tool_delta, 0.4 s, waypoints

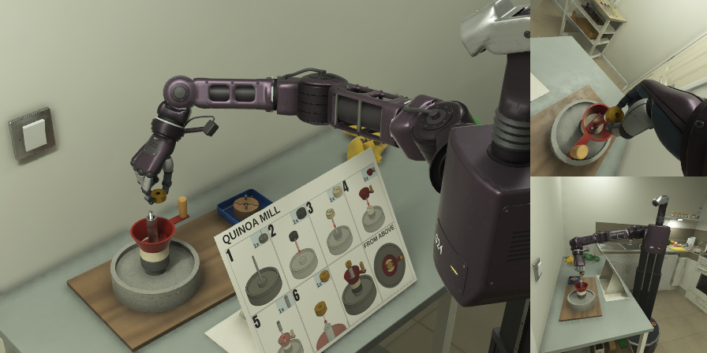R -201 944 1311, 1 100 0, -61 1 -80, 15, tips 12 20 104, 12 57 105, 6 37 53, -8 35 47, -18 34 43. Base. Camera 1175, 0 57 82, 100 -1 0

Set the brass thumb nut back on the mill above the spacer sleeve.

R491516510500499504485t502520495i503481493m500500500r500499501l500500500 B500500500
